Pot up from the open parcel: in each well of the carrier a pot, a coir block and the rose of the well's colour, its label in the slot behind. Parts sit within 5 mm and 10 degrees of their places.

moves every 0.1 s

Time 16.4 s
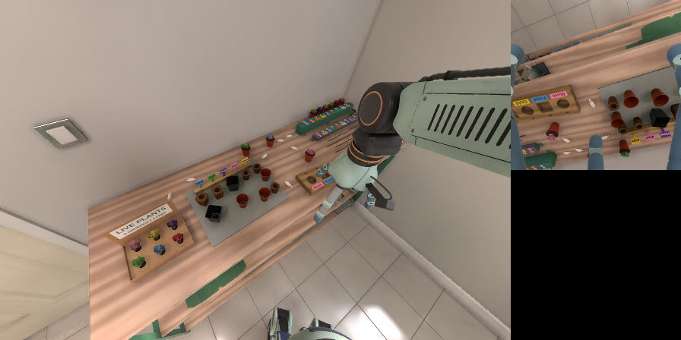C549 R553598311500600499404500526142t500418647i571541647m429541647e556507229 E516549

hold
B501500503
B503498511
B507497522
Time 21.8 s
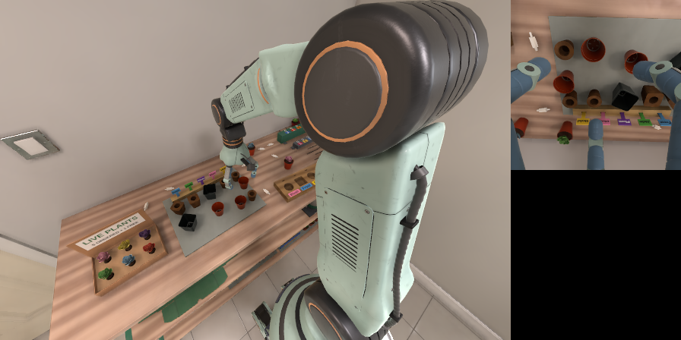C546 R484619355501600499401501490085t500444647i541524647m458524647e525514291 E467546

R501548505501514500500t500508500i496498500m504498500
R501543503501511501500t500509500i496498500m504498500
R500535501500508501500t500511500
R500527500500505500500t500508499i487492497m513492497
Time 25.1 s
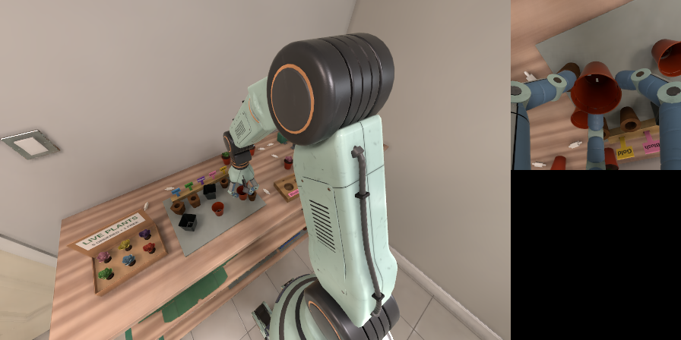C546 R489640358500600499404500527045t500469646i526515646m474515646e520520301 E467546

R534467517
R543479521
R547490524
R549497525
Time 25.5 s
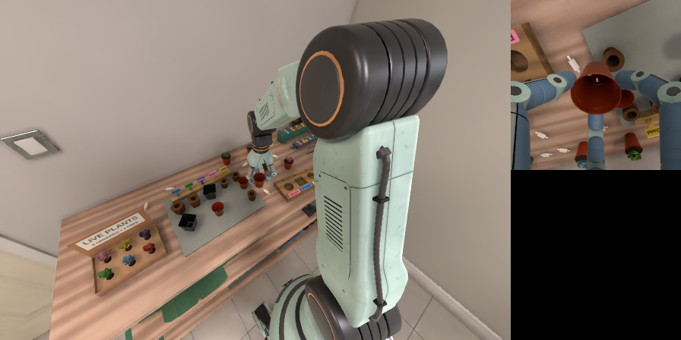C546 R508631367499600499404500527045t500469646i526515646m474515646e528517299 E467546

R550500524
R550500524
R550500524
R550500525
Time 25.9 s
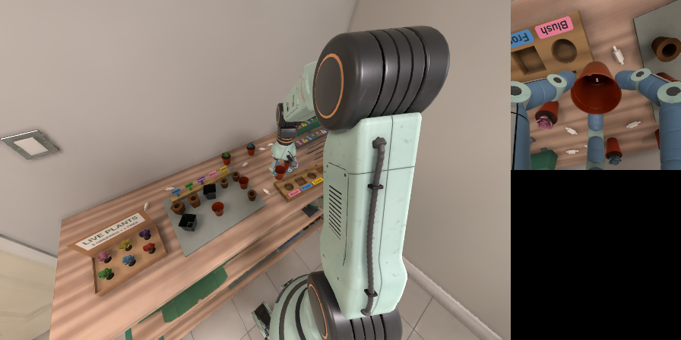C546 R527631376499600499404500527045t500469646i526515646m474515646e534519305 E467546

R548501524
R549501524
R549500525
R550500525
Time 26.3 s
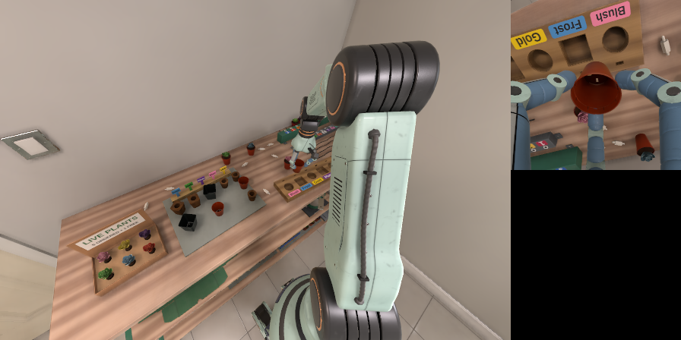C546 R551631389499600499404499527045t500469646i526515646m474515646e541523313 E467546

R550500524
R549500524
R549500524
R549500524
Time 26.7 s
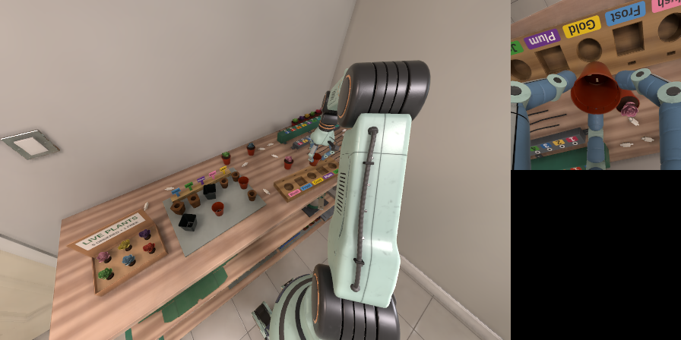C546 R573632399499600499404499527045t500469646i526515646m474515646e551530323 E467546

R550500525
R549500525
R548504524500500499500
R547509523
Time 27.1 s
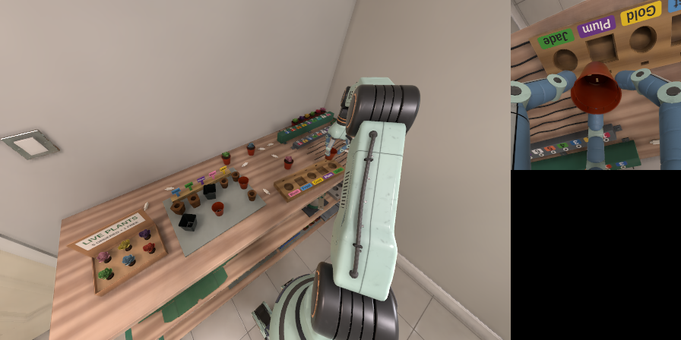C546 R594633410499600498404500527045t500469646i526515646m474515646e562542332 E467546

R540516519
R528524514
R516526508
R506524504
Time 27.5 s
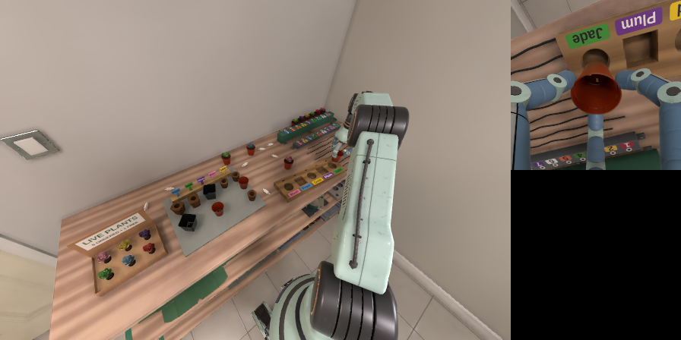C546 R605643415499600498404500527045t500469646i526515646m474515646e571556339 E467546

R501516501
hold
hold
hold
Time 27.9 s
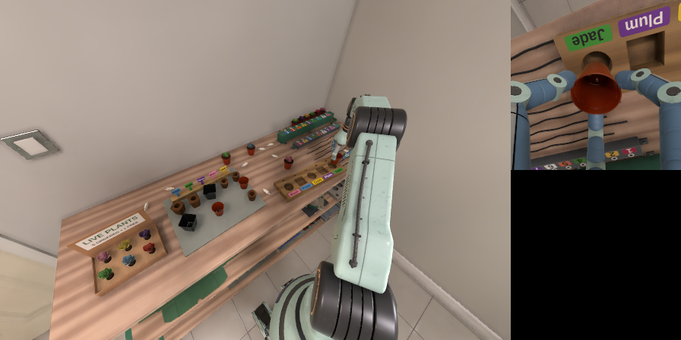C546 R605645416500600499404500527045t500469646i526515646m474515646e571557340 E467546

R499508501m507498498
R498517501500500499500
R499521501
R500521501
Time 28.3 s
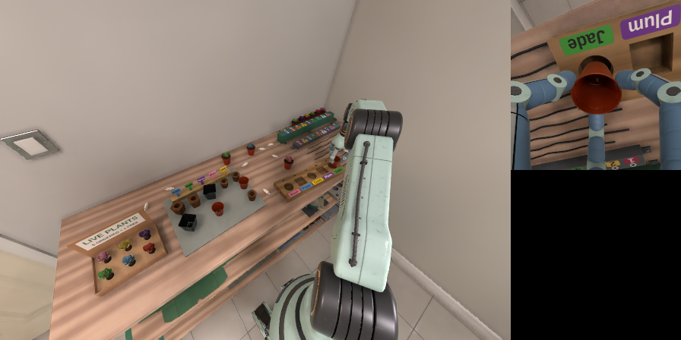C546 R604651416501600499404501527045t500469646i526515646m474516646e571559341 E467546

R500518500
R500513500
R500507500
Rm506496498
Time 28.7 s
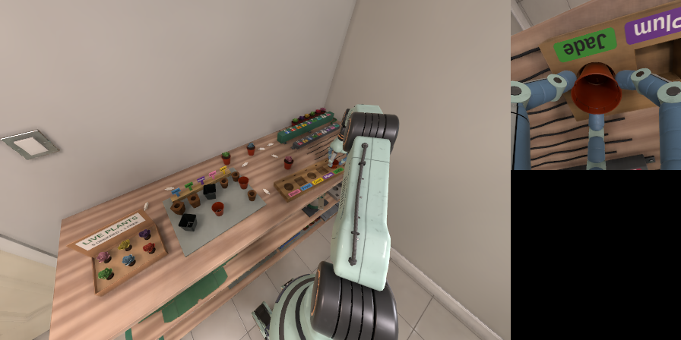C546 R604657416501600499404501527045t500470646i526515646m474516646e572562342 E467546

hold
hold
Rt500503499i497498499m503498499
Rt500501500i500500501m500501500
Rt500498500i502501500m498501500
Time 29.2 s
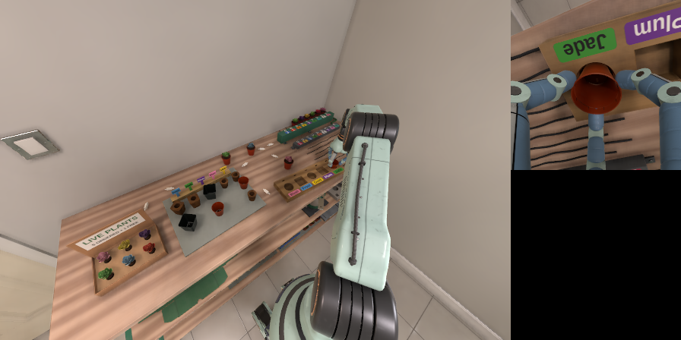C546 R604657416501600499404501527046t500469646i527516647m473516646e572562342 E467546

Rt500496500i504502500m497502500
Rt500496500m497502500
hold
Rm498501500
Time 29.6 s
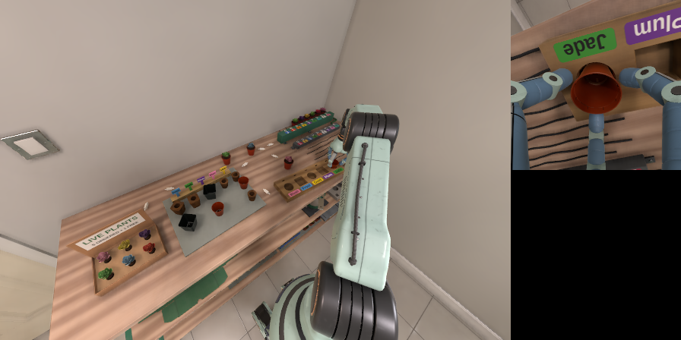C546 R604657416501600499404501527054t500465646i530517647m470518646e572562342 E467546

Rt500499500
R500494500
R500484500
R495475497500499500500
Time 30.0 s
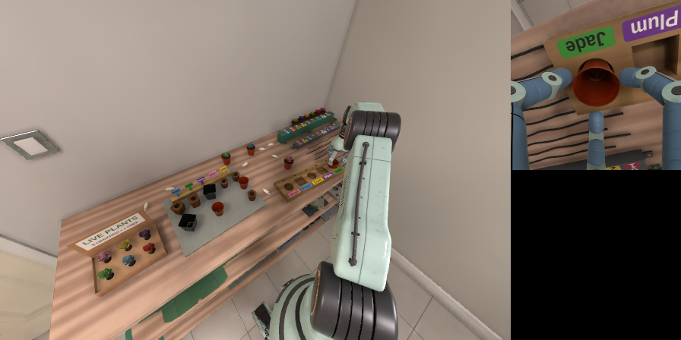C546 R604654416501600499404501527055t500464647i531518647m469518646e571560342 E467546

R486470493500497500500
R475471487500496500500
R464476482500495500500
R456483479499494500500
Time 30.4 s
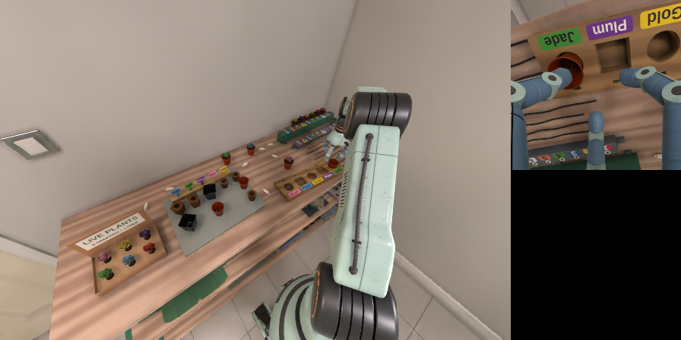C546 R592641409501600499402501520055t500464647i531518647m469518646e564547335 E467546

R452489477499493500500
R452494477499493500500
R453496477499493501500
R452498477500493501500
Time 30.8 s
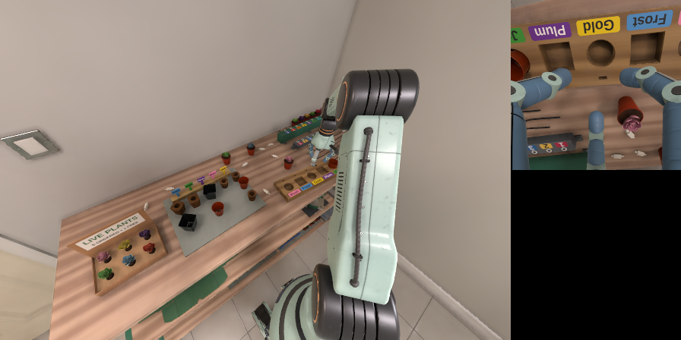C546 R571639399501600499400501510055t500464647i531518647m469518646e553534327 E467546

R452499477500492501500
R452499476499492501500
R453500477499492500500
R452500477500491500500
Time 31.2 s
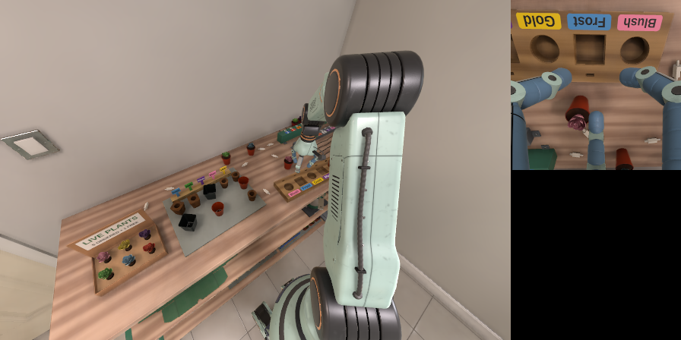C546 R550638389502600499400502497055t500464647i531518647m469518646e543527318 E467546

R452500476500491501500
R451500476499491501500
R452500477499491501500
R453500477500491501500
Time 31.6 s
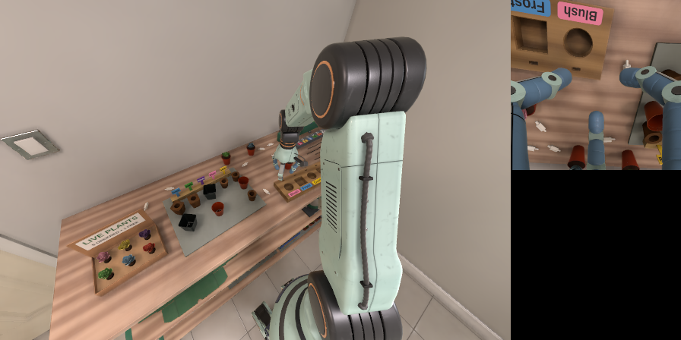C546 R529638378501600499401501483055t500464647i531518647m469518646e535522311 E467546

R453500476500491501500
R452500476499491501500
R452500477499491501500
R452500477499491501500
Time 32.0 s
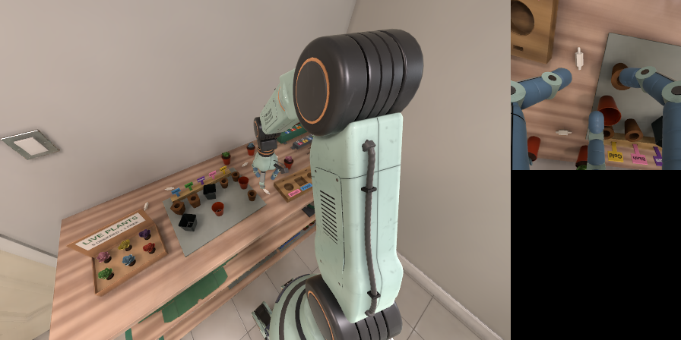C546 R508638368501600499405501470055t500464647i531518647m469518646e528520304 E467546

R452500476500491501500
R452500477500492501500
R452500477499492501500
R452500477499491501500
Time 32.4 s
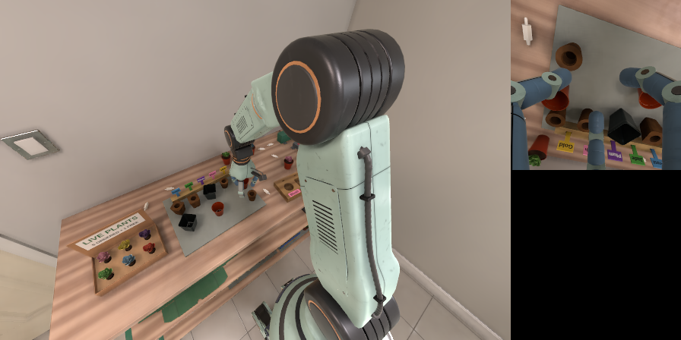C546 R487638357501600499409500458055t500464647i531518647m469518646e522519300 E467546

R452500477500492501500
R452500477500493501500
R452500476499492500500
R453500477499492500500
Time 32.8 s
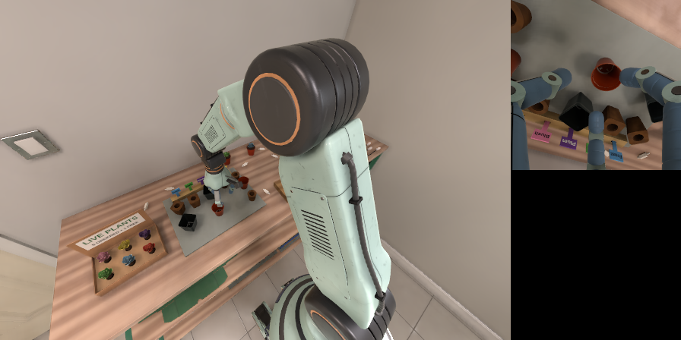C546 R466638347502600499415501447055t500464647i531518647m469518646e514521298 E467546

R452500477500493501500
R452500476500494501500
R454501477500494501500
R456501479499495501500
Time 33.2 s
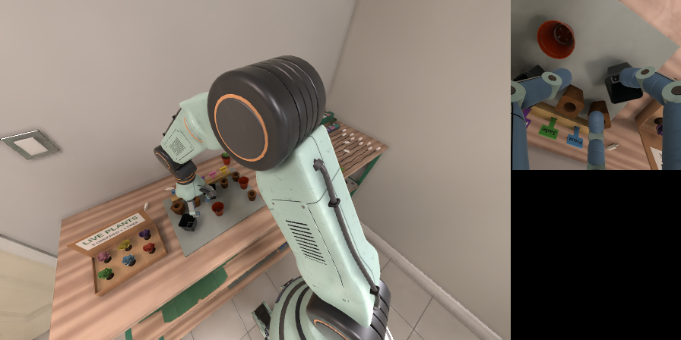C546 R448638338501600500420501440055t500464647i531518647m469518646e505524296 E467546

R462502482499496501500
R473506487500497501500
R485511492
R494511497
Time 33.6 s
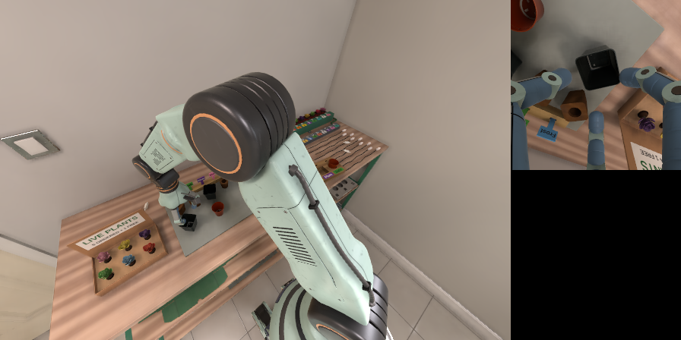C546 R435642331501600499423500437055t500464647i531518647m469518646e497528296 E467546

hold
hold
hold
R500500500
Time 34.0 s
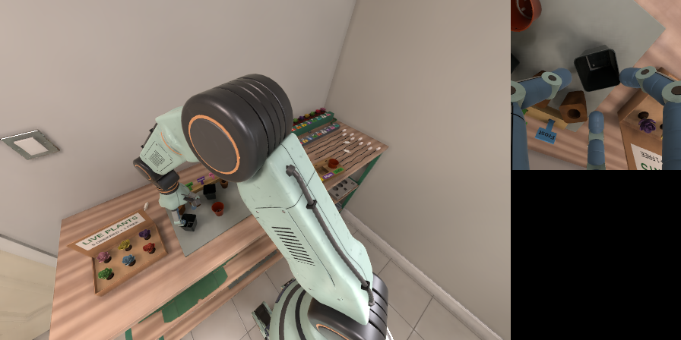C546 R435642331501600499423500437055t500464647i531518647m469518646e497529296 E467546

R500505500t500489500i510506500m490505500
R501514500
R501522500
R500526501
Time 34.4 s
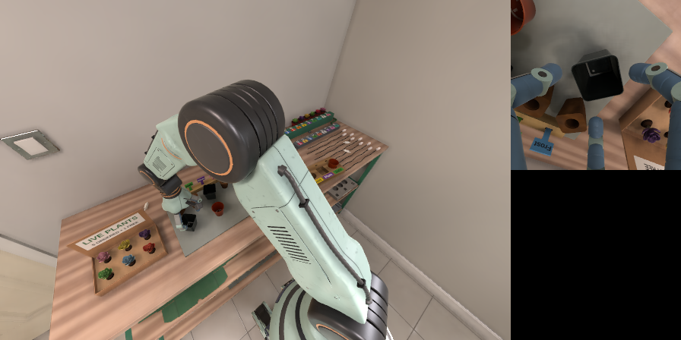C546 R436649331501600499423500437076t500454647i540523647m460523646e495531297 E467546

R500525500
R500521500
R500513500
hold
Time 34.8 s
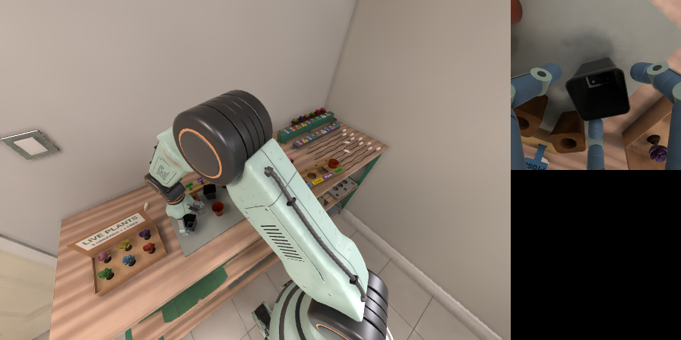C546 R436657331501600499423500437077t500453646i541523647m460523646e491535300 E467546

R501501500
hold
R500500500
Rt500512500i490494500m510494500
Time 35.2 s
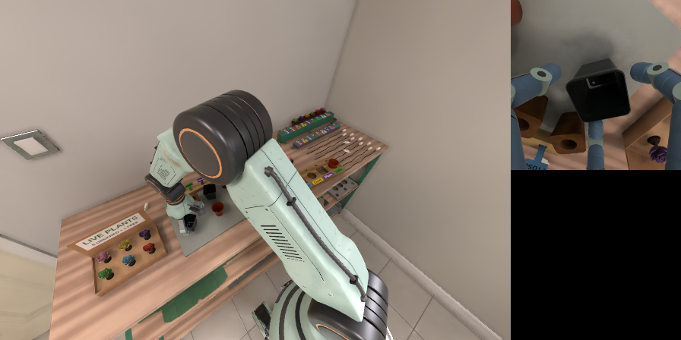C546 R436657331501600499423500437077t500453646i541523647m460523646e491535300 E467546

Rt500503500i496498500m504498500
Rt500505499i493496499m507496499
Rt500505500i495497500m504498500
Rt500505500m504498500
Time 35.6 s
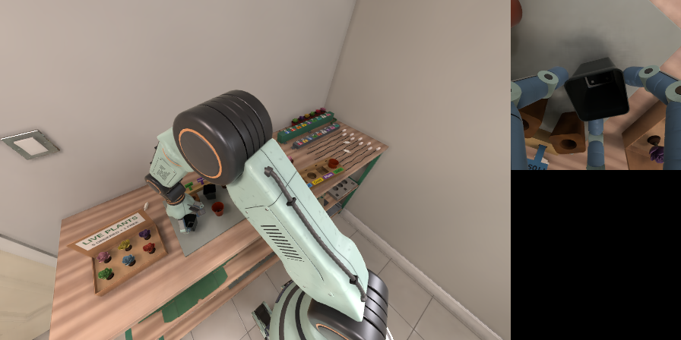C546 R436657331501600499423500437060t500462646i533519647m467519646e491535300 E467546

Rt500504500m503498500
Rt500501499i496498499m503498499
Rt500504499i493496498m506496499
R500494500
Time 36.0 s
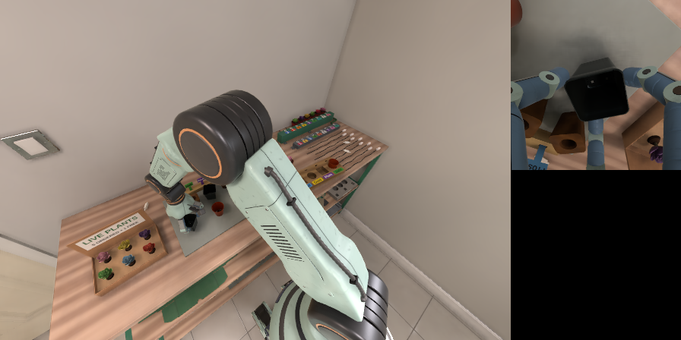C546 R436657331501600499423500437058t500462646i532518647m468518646e491535300 E467546

R501484500500501500500t500506499m507496498
R504474502500502500500
R510466505500503500500
R519463509500505500500m506497499
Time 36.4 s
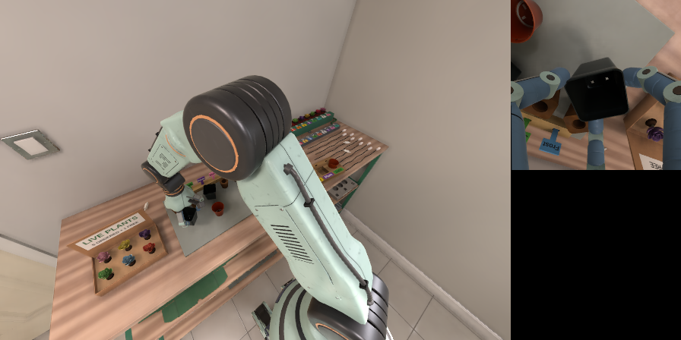C546 R439644333500600499420500440057t500463646i531518647m469518646e497529297 E467546

R530464514500506500500
R539471518500506499500
R544479521500507499500
R546487522500507500500
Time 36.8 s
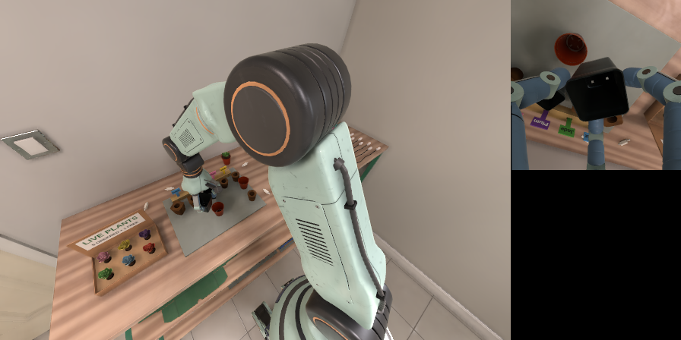C546 R456633341500600499414500448057t500463646i531518647m468519646e509521295 E467546

R548492523500508500500
R548495523500508499500
R549497523500508499500
R548499523500509499500
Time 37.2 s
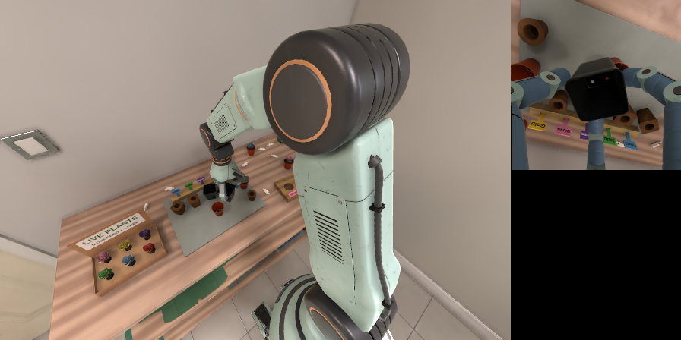C546 R477631351500600499409499459057t500463646i531518647m468519646e519517295 E467546

R549501523500509499500
R548500523500509499500
R549500524500509499500
R549500524500509499500
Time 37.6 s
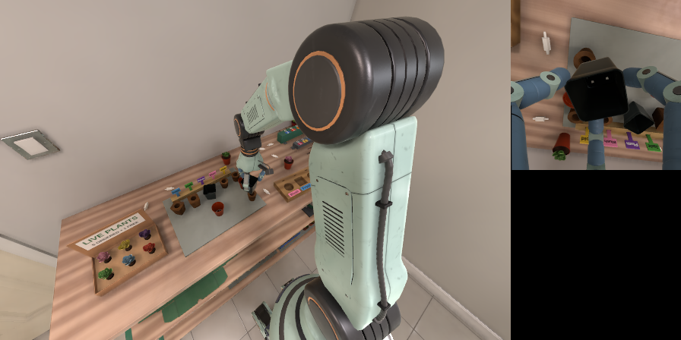C546 R496631361500600499404499471057t500463646i531518647m468519646e526517297 E467546

R548501523501509499500
R549500523501510499500
R549500523500510499500
R549500524500509499500
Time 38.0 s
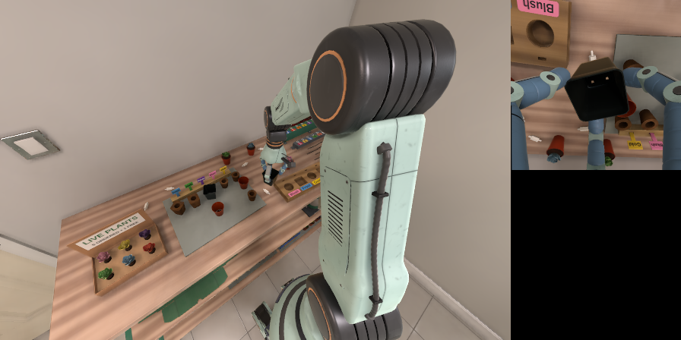C546 R520631372500600499401499487057t500463646i531518647m468519646e531518302 E467546

R548501524500509499500
R548500523501509499500
R549500523501509499500
R549500523500509499500
